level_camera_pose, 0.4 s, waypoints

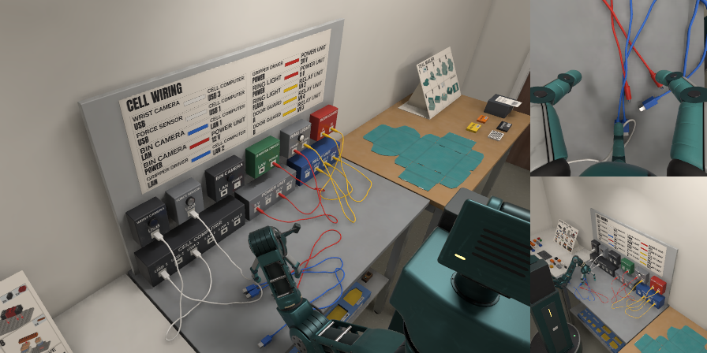R 46 916 739, 19 98 11, 1 11 -99, 120, tips 0 -68 153, 59 34 153, -59 34 152. Base. Camera 976, 1 61 79, 100 -1 0
R511729435519598511501511401120t500500500i500500500m500500500 B500500500

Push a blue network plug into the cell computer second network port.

R512729435519597511502511401120
